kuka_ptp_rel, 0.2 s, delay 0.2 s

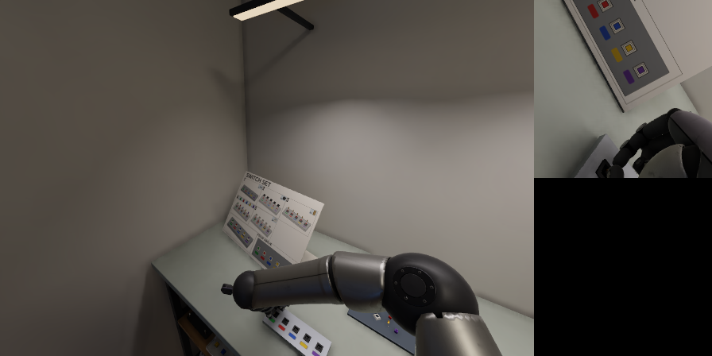R joints 121 5 51 96 -93 -74 117, 510 9 26, -5 -7 -100, 84 -55 0, 0, tips 15 30 91, 16 43 92, 5 37 61, -8 34 54. Torso joints 711. Base. Camera 144 6 563, 93 7 -36, 7 -100 0

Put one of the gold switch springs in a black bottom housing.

PTP_REL {A1 0.01, A2 0.09, A3 -0.09, A4 0.13, A5 -0.07, A6 0.08, A7 0.06}
GRIP(0.2)
